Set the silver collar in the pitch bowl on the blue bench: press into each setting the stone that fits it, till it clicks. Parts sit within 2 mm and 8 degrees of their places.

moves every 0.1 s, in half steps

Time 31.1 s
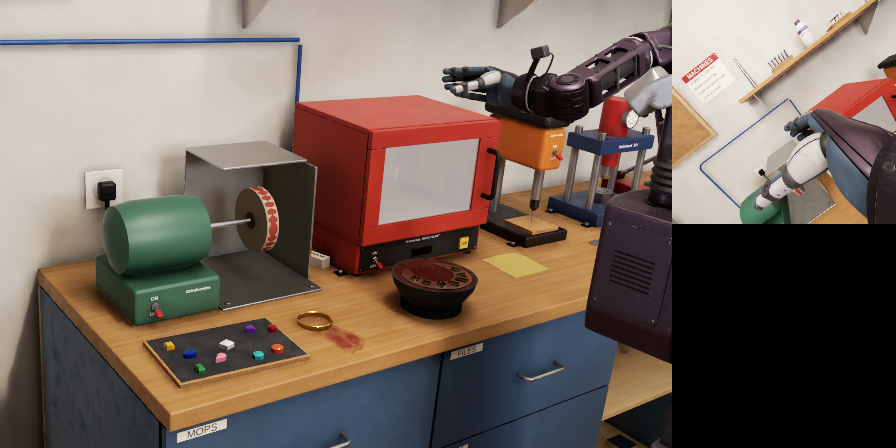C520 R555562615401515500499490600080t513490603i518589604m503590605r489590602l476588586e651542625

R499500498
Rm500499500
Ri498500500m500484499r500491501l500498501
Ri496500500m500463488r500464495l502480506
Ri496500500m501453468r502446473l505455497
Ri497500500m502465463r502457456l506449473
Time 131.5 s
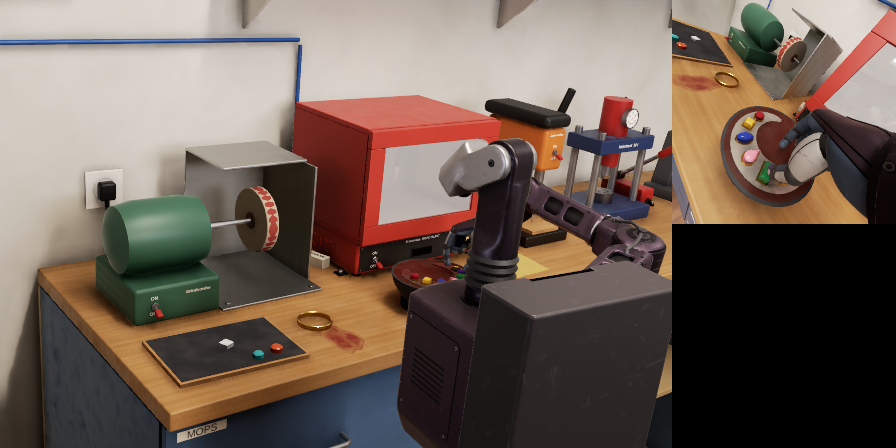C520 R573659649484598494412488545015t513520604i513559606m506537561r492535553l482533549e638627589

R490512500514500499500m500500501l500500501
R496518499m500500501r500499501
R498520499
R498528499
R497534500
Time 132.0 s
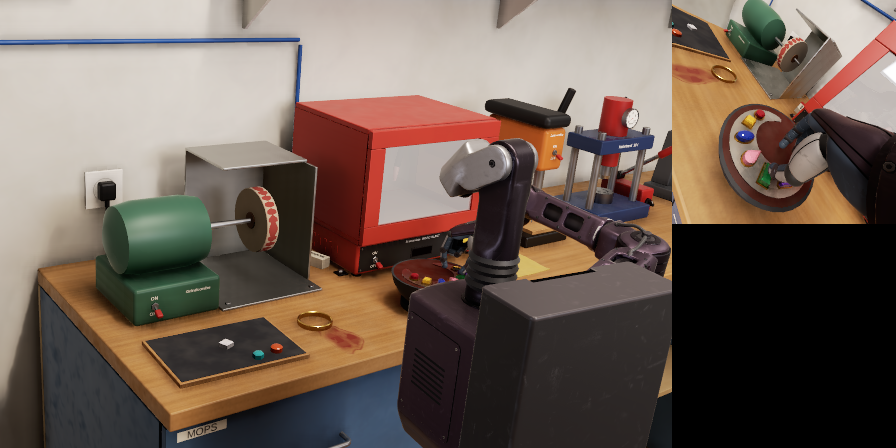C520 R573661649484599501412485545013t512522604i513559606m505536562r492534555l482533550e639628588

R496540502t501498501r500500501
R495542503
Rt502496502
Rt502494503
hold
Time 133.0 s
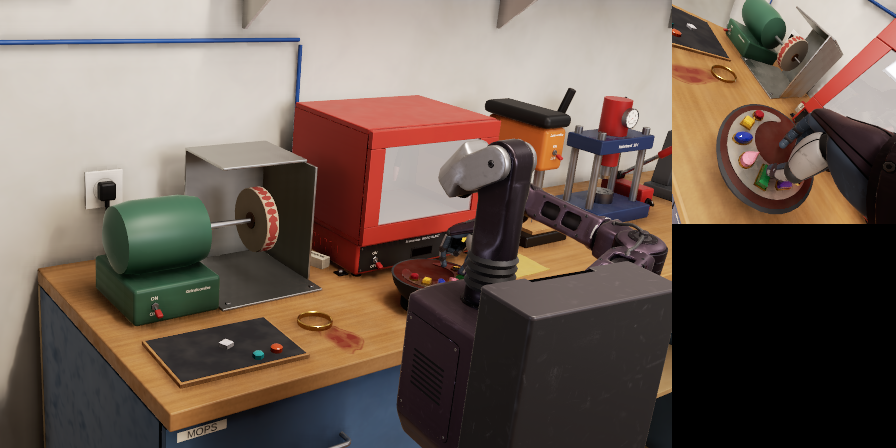C520 R572660650485599499412487545017t513518606i513559606m505536562r492534556l482533550e639627588

R460472464491520505500t501498500e505484494
R437480448485526506500t499503499e497484500
R422490438481530507500t499505499
R414496434481532510500t499504499
R414498431483532512500
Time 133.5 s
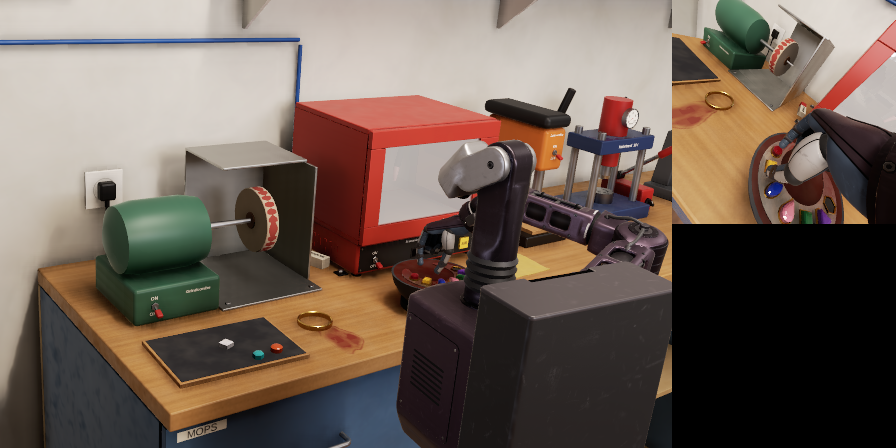C520 R556656637478597491425490566016t513519605i513559606m505536562r492534556l482533550e638624589

R414500429483532512500
R412500427481532513500
R411500429483530514500e457478524
R412502430486530514500e450476526
R414504429486530514500
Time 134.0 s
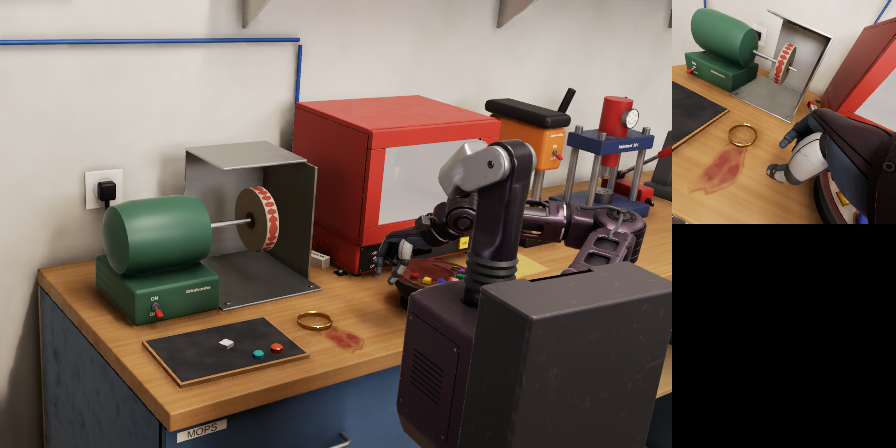C520 R533656619465592485447493584015t513520605i513559606m505536562r492534556l482533550e628619594

R414506429486530517500
R414506429486530517500
R414508429489530517500
R414512429490530518500e393498529
R414518429490528518500e381500521
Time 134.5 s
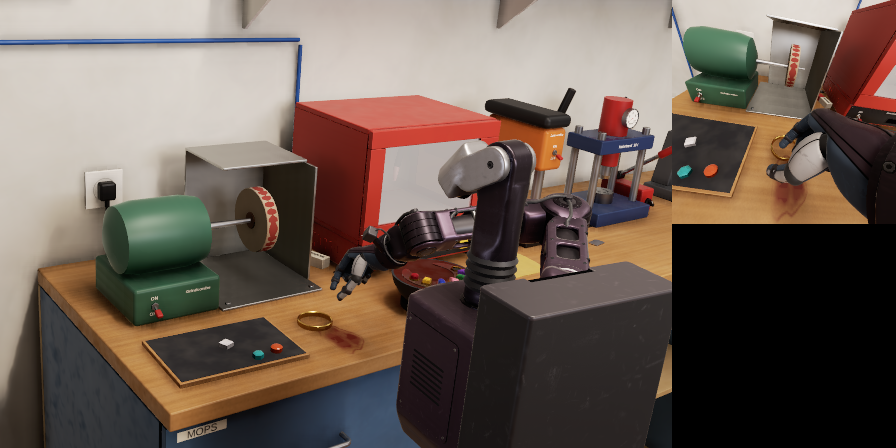C520 R511658601448585487471497596015t513520605i513559606m505536562r492534556l482533550e606617602

R414522429490528518500e370488509
R417532431493526518500e366476496
R421546432496522515500e363476483
R433554442497518510500e379502480
R450552456498514509500e403512479
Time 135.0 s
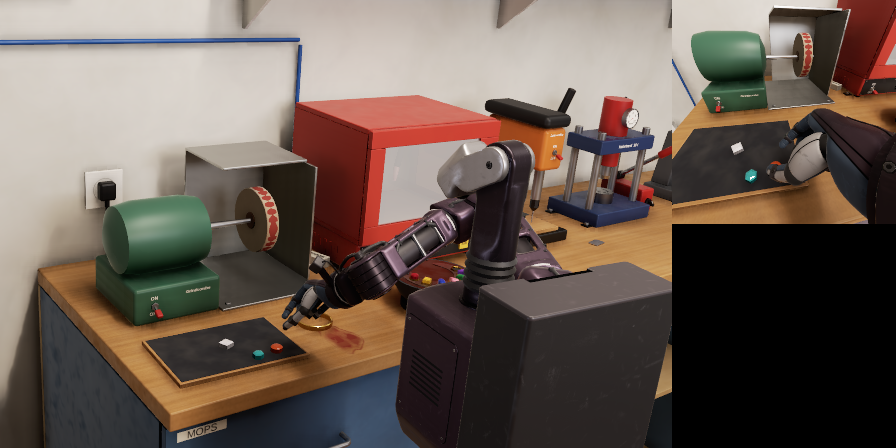C520 R490667584436576495491499600015t513520605i513559606m505536562r492534556l482533550e572614601

R469546472498510506500e434510482
R484534484
R494522492
R497510497
hold
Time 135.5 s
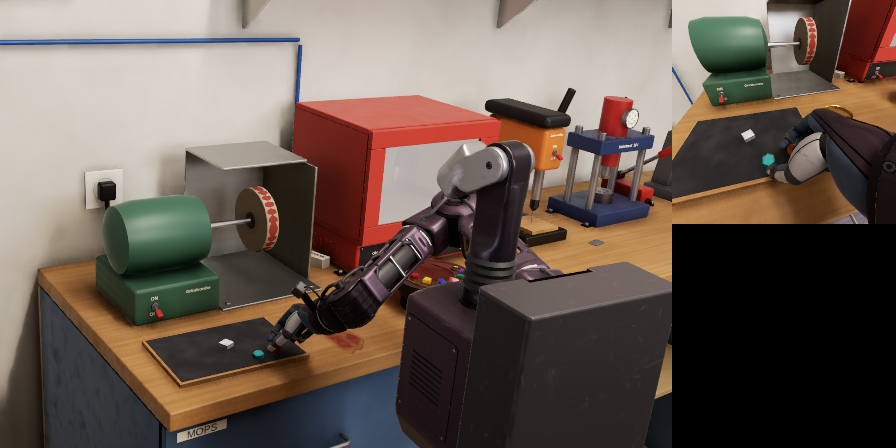C520 R485675581434575497495500600015t513520605i513559606m505536562r492534556l482533550e562618598

hold
R500500497
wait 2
R490508500
R483514502502500501500
R477522502
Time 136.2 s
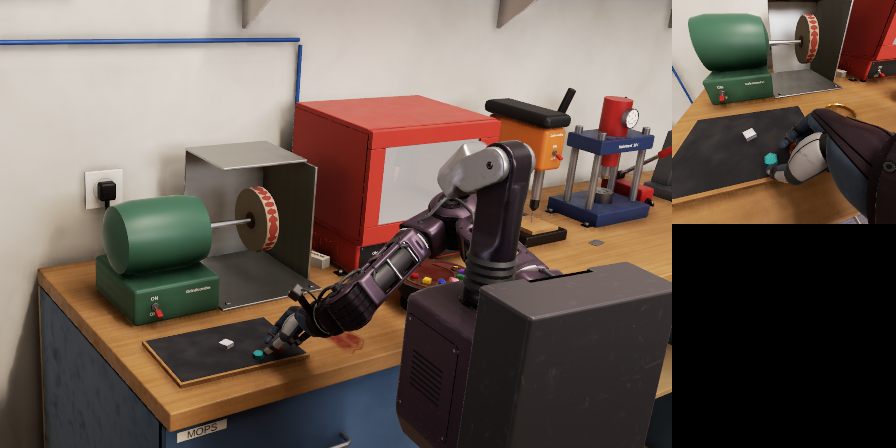C520 R484677581433575497495500600015t513520605i513559606m505536562r492534556l482533550e561619598

R480522502
R486518501
R494512498
R498506499
hold
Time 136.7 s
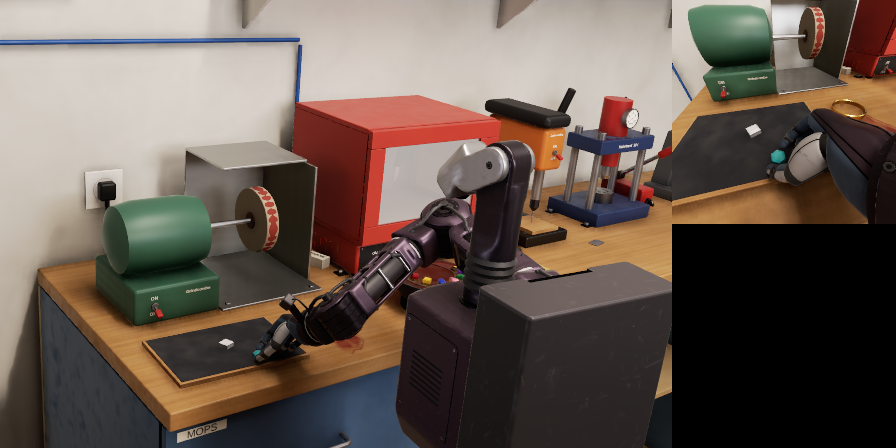C520 R481681582433574497495500600015t513520605i513559606m505536562r492534556l482533550e558623598

hold
Rt499506500i500493500
hold
Ri500493499
Rt499506499i500492499
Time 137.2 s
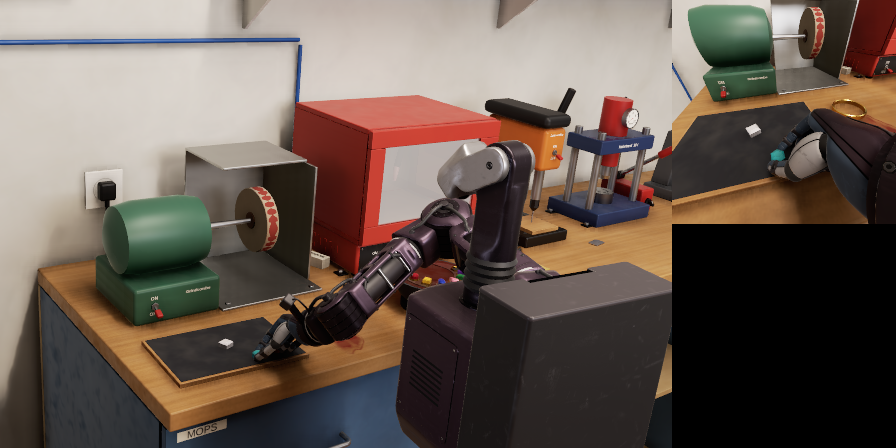C520 R481681582433574497495500600008t514524605i513553606m505537562r492534556l482533550e559623598

Rt499502499i500497499
Rt499507498i501494498m500500499r500500499
Rt500509497i502492497m500500497r500500497l501500498
R500496497i501492498e498490499
R500492497m500500497
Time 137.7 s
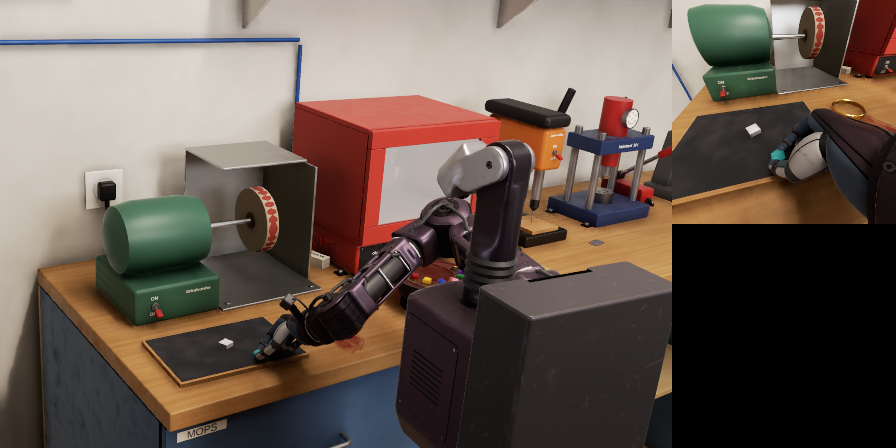C520 R481681582433574497495500600006t513526604i513552605m505537560r492534553l482533548e558622598

R498484499t499506499i500495499m500500497r500500498l500500498
R500480497t500505499r500500498
R500478497m500500498
R500480497r500501499l500501499
hold
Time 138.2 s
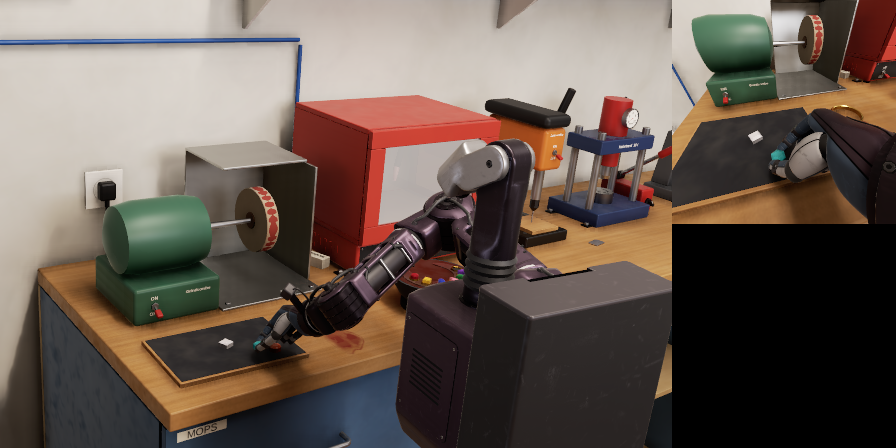C520 R481676582433574497495500600006t513526605i513552606m505537557r492534551l482533546e559619598

hold
hold
R508486506
R519472515e529476506
R534458525e551464511
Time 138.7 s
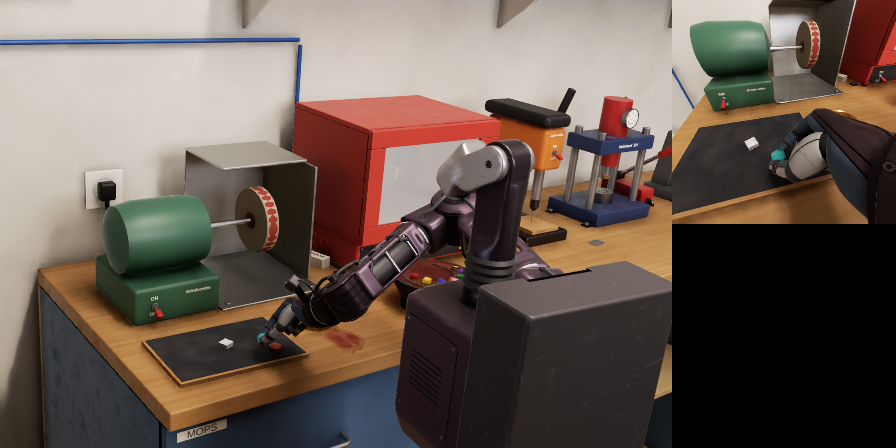C520 R483672584433574497495500600006t513526605i513552606m505537557r492535551l482534546e562617598

R548452537e569462513
R563448549e594464515
R575450560e612470512
R583458566e624478507
R585466570498502499500e628488499
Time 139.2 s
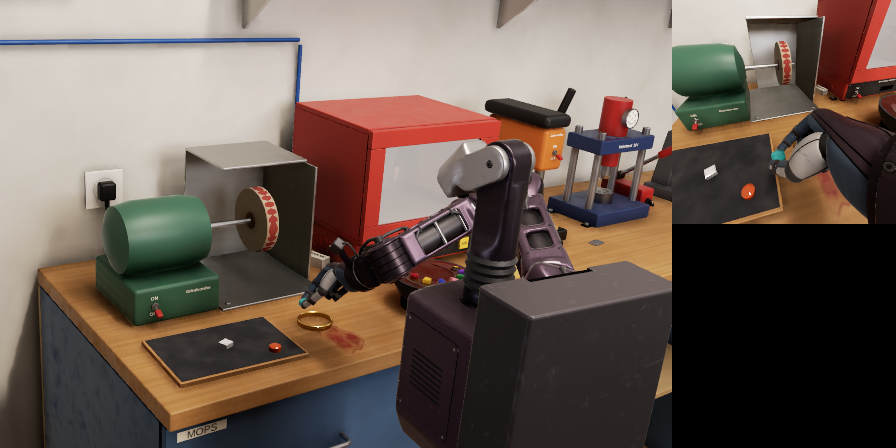C520 R501660599433574497496500600006t513526605i513552606m505537557r492535551l482534546e587608601

R585474570e624498491
R586482571e622508484
R586486571e617514478
R586490571e609520471
R588494570t502505499m500500501e601524466
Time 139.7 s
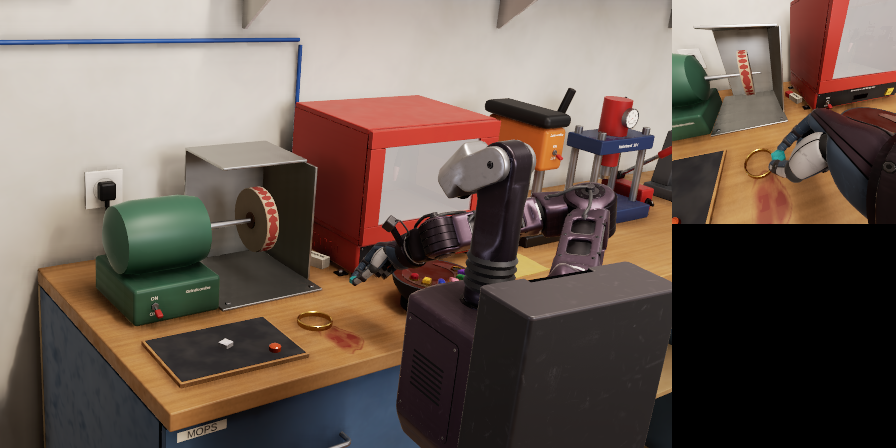C520 R524656617433574497496501600006t513526605i513552606m505537557r492535551l482534546e618611597

R588498570e593526463
R588498573500502500500e582538464
R589498574e575544463
R588500573501502498500e559538466
R586500571e547528469
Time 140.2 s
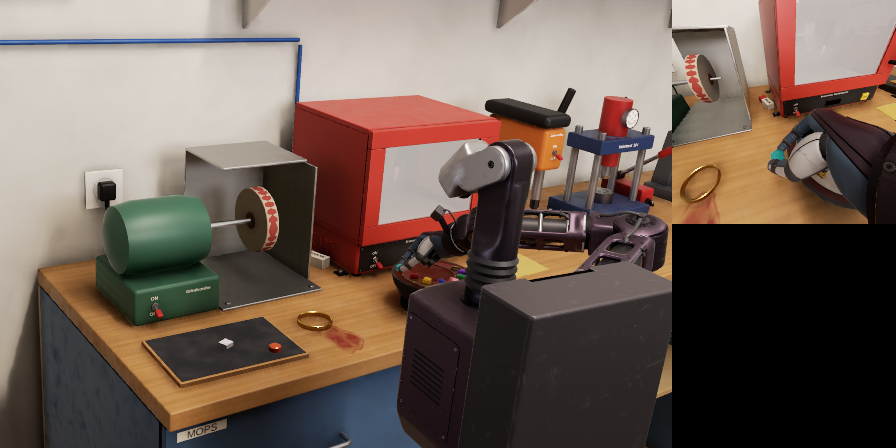C520 R547656637433574498497501600006t514525605i513552606m505537558r492535551l482534546e638619588

R588500573e539528472
R588500573e533530476
R588502573e522522482
R585504570e515514489
R572506560503502500500e507510495
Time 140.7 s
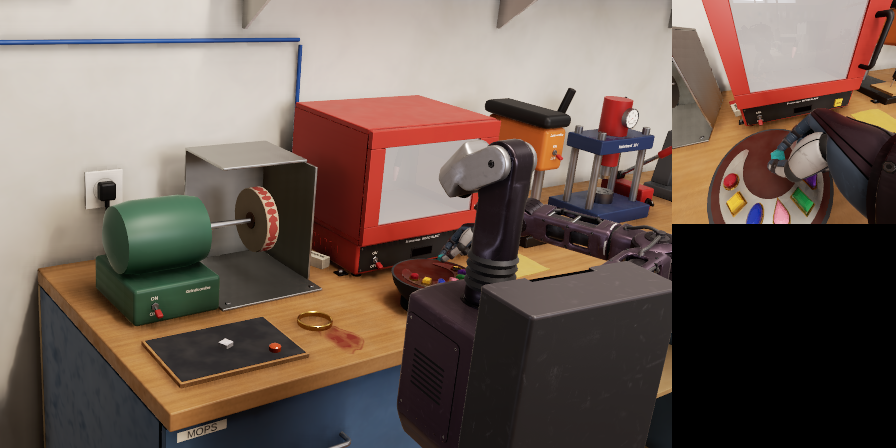C520 R568657654433574498497501600006t514525605i513552606m505537558r492535551l482534546e645625583

R557512547t499505499e503504497
R534516528
R515516513
R505514504
R500508500
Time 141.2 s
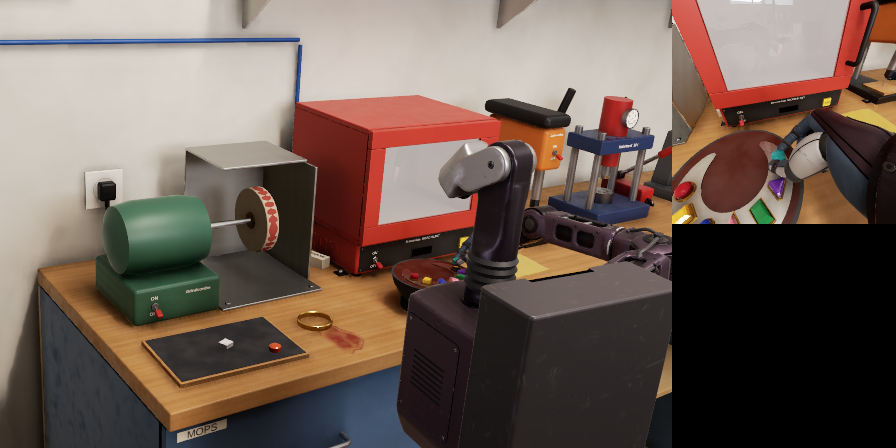C520 R577661661433574499498500600006t513525605i513552606m505537558r492535551l482534546e645626583

R498502499
hold
hold
R497500497
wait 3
R500502497500496500500
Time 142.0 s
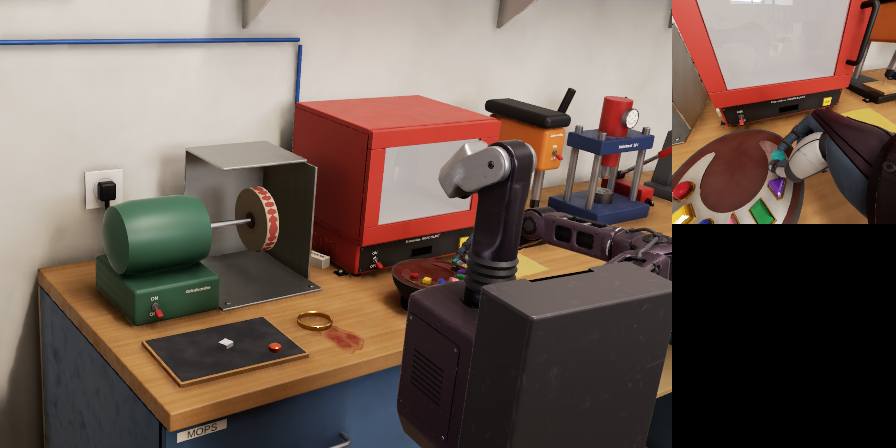C520 R577661661433574499498500600006t513525605i513552606m505537558r492535551l482534546e645626583

R500506497500494500500
R500512497
R498514496
R495508496
R494502498
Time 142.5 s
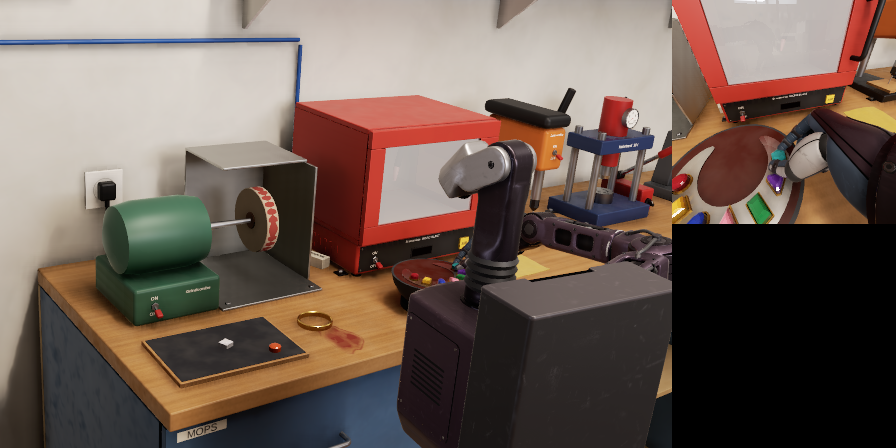C520 R577664661433574497496500600006t513526605i513552606m505537558r492535551l482534546e645627583

R497500500
R499500502
R503500500
R504500495
R501500493
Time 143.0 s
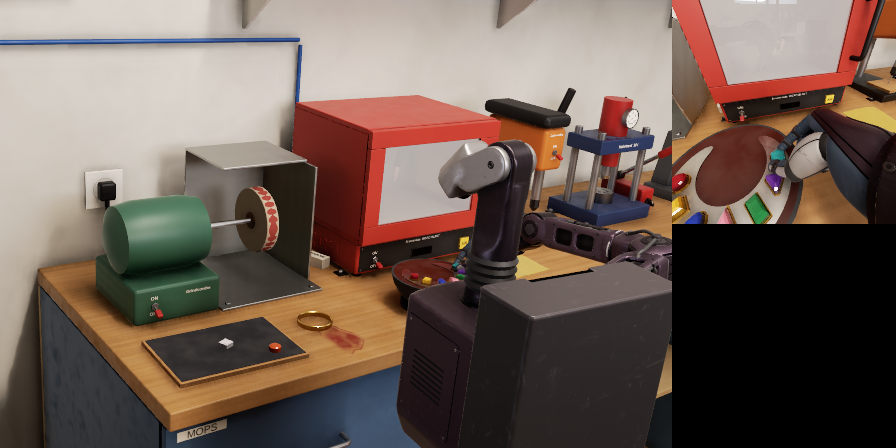C520 R577664661433574497496500600006t513526605i513552606m505537558r492535551l482534546e645627583

R496498492
R497500495
R497500497
R496500499t501505499i501492498m500500499
Ri501491497r500500499
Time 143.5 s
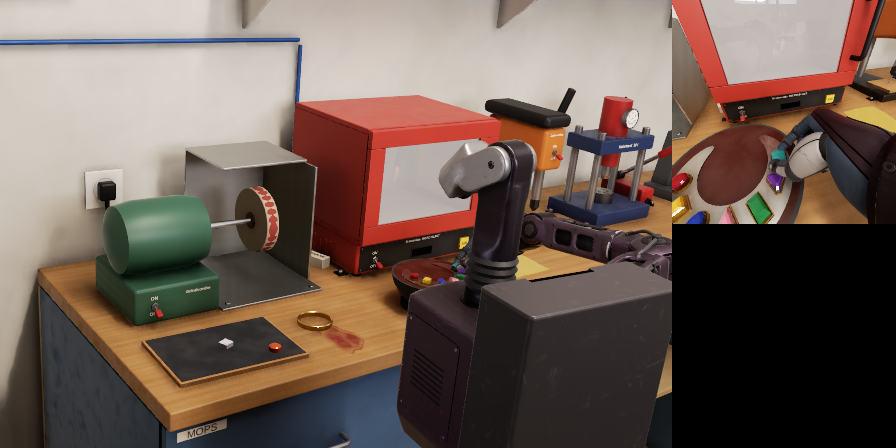C520 R577664661433574497496500600006t513526605i513552606m505537557r492535551l482534546e645627583

R498500499t501504499i501493498
hold
hold
Rt500502499i500497499
R498496496498500499500t500501500i500499500
R497496497499500492500t500498500i500502500
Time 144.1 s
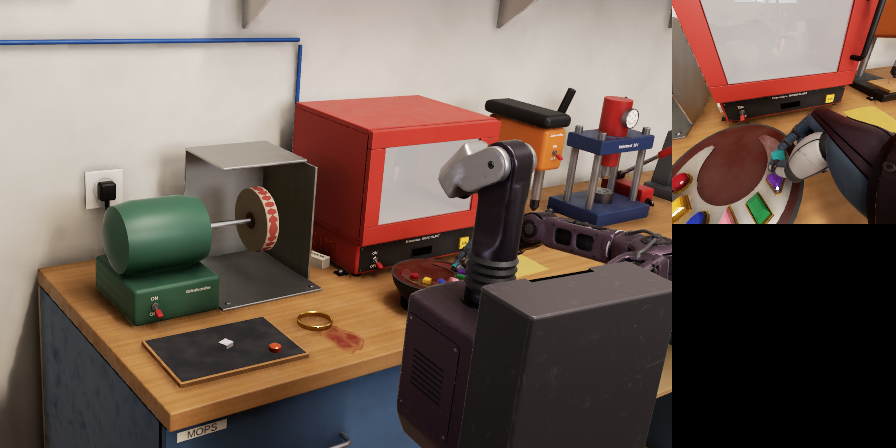C520 R577664661434575497496500600007t514525605i513553606m505537557r492535550l482534546e645627583

R495492496500500484500t500496500i500504500
R495488496503502477500
R494482498506502471500
R494480498510504466500
R493480499510504466500t499500500m500500502r500500502l500500501
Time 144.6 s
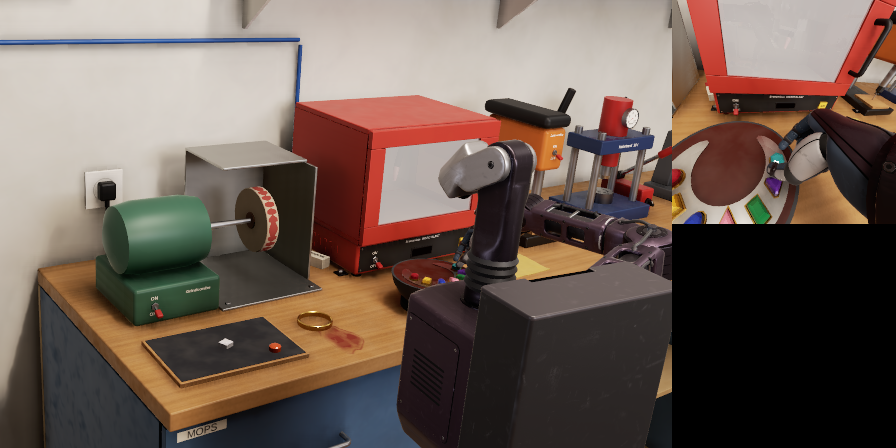C520 R577661661453588502497496600012t514522605i513557606m505537557r492535550l482534546e642623585

R493482502509504464500i500499500r500499503
R493488505509502464500t499501500r500498503l500500501
R492492509511502465500m500500502r500499503l500500501
R491494514510502466500l500500501
R493498515508502468500m500500502r500501502l500499503
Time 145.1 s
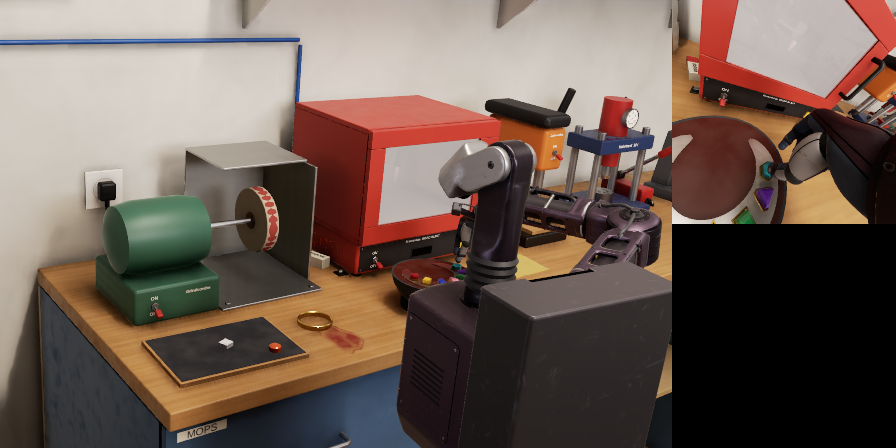C520 R576659664479597510498489599011t513522605i513556606m505537560r492533554l482534547e635618589

R493506512507502472500m500500502
R496514505504500483500
R498518499502500494500m500500502
R500520497
R500528500
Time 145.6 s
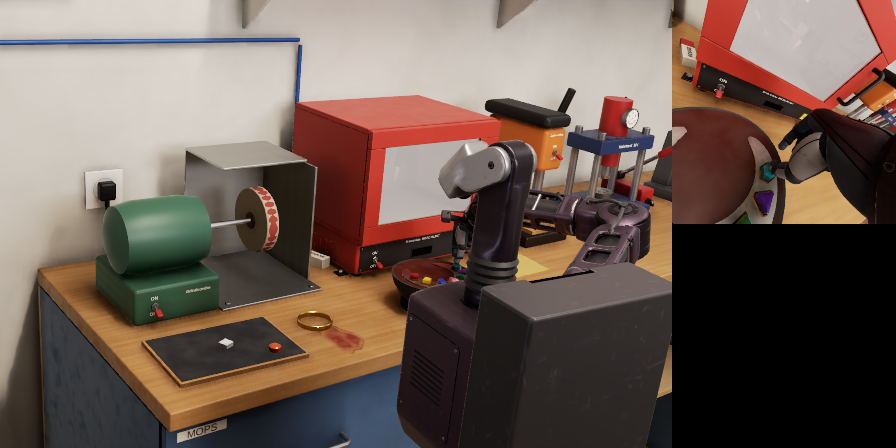C520 R576661665492599514496486599008t513525604i513556606m505537562r492534556l482533550e631616592

R500534503
R500540503t500497501
R501542506t500495502
Rt500493502
Rt499491503
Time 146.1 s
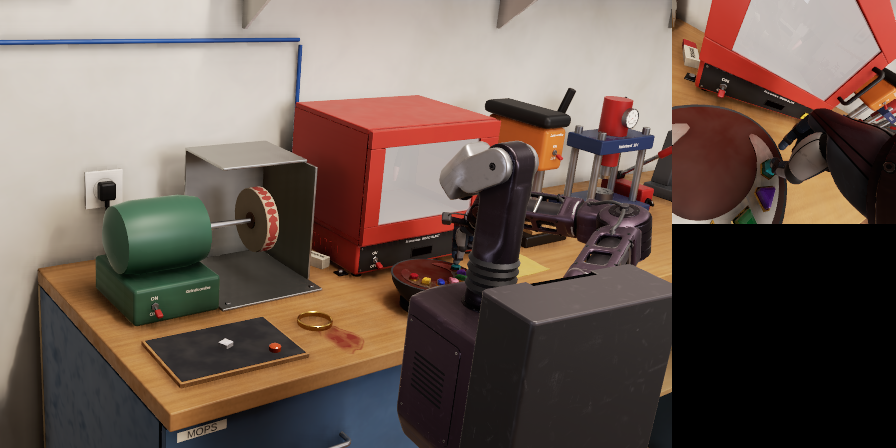C520 R575661664491599514496485599006t514528603i513556606m505537562r492534556l482533550e631617592

Rt499490503
hold
Rt498490503
R504526511t497489503
R504502511
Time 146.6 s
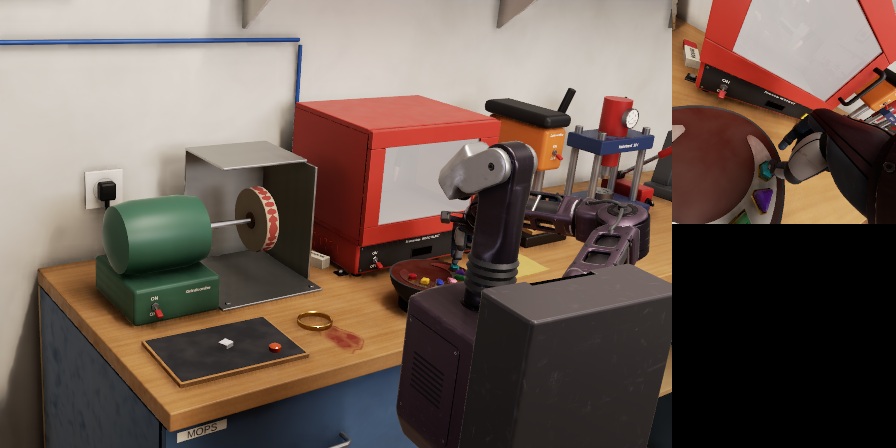C520 R575661665492599513496486599009t515524604i513556606m505537562r492534556l482533550e631617592

R505482509499502502500t496475501i500512499
R506470502498504509500t496463497i500524500
R505456491498508519500t498463492i500531498
R506452484497510526500t501483497
R518458476494512532500t501499500
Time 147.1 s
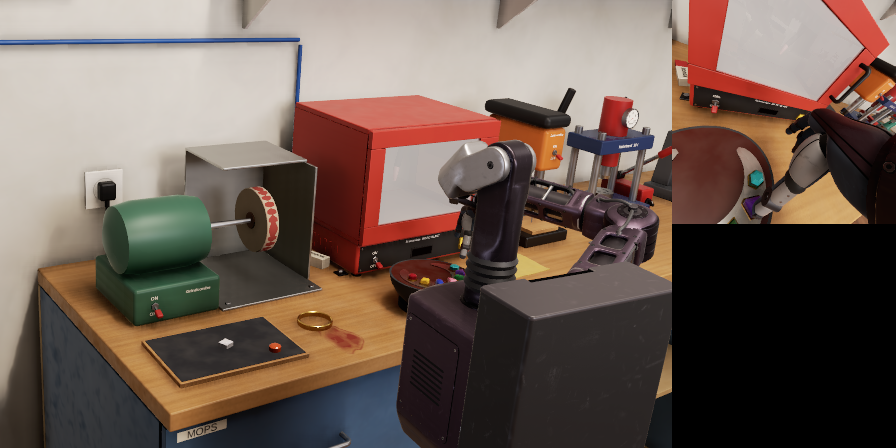C520 R577652664479597511504489599065t512484601i513588604m505537563r492534556l482533550e634616590

R532464461495512535500
R542468449495512537500
R545472439497512539500
R548476436497512539500
R549478434498510537500
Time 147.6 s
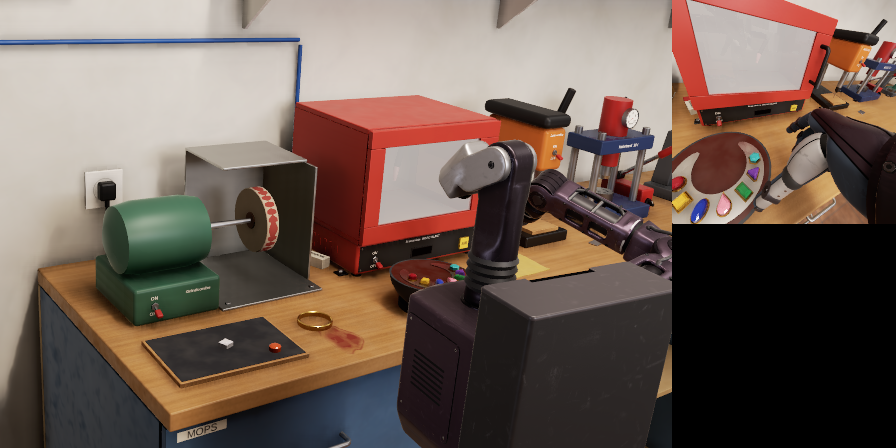C520 R586645652452587512516496599061t512489603i513589604m505537563r492534556l482533550e650626577

R545482439500508534500
R535486451501506527500
R522492467500504518500
R511496480500502510500
R504498493499502504500
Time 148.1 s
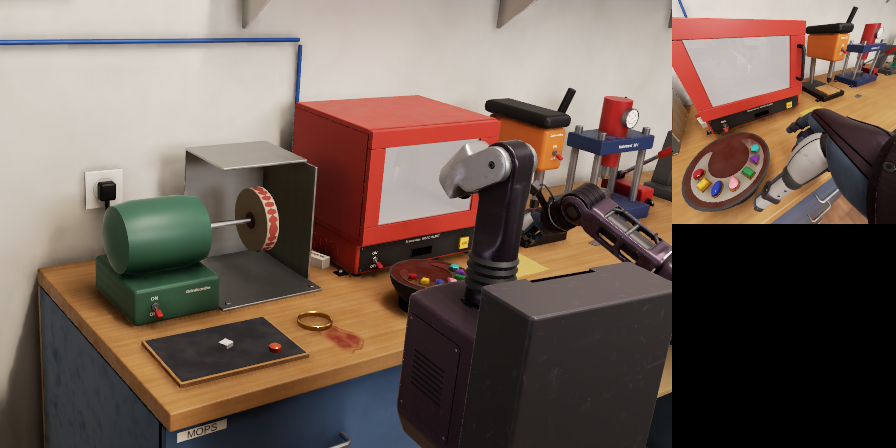C520 R594642641435575515522499598061t512489603i513589604m505537563r492534556l482533550e658637565

R500498497
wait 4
R497500500
R497502500
R497502500
hold
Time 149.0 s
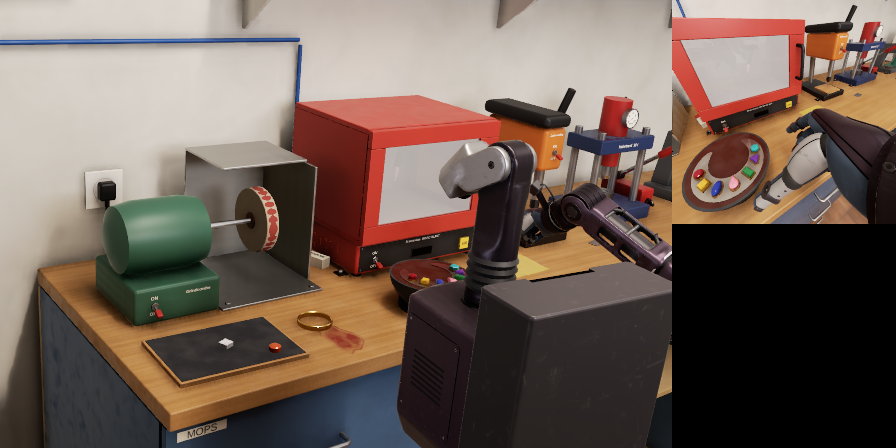C520 R594642641435574515523500597061t512489603i513589604m505537563r492534556l482533550e658637565

hold
hold
hold
hold
hold
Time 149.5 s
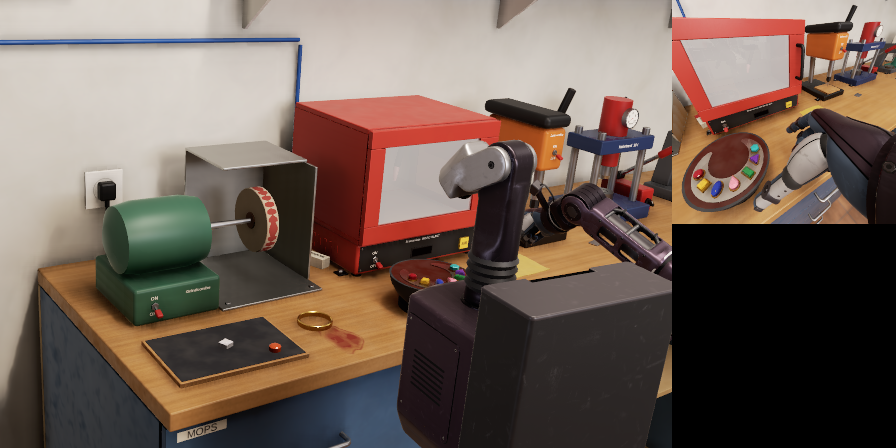C520 R594642641435574515523500597061t512489603i513589604m505537563r492534556l482533550e658637565

hold
hold
hold
hold
hold
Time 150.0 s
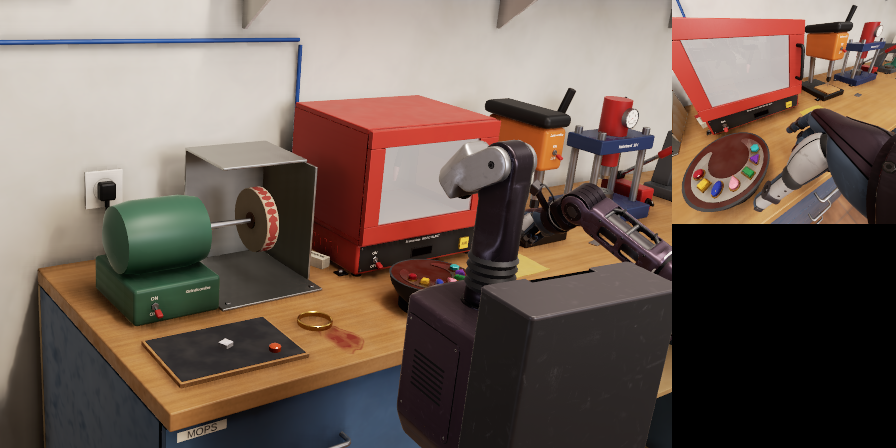C520 R594642641435574515523500597061t512489603i513589604m505537563r492534556l482533550e658637565

done
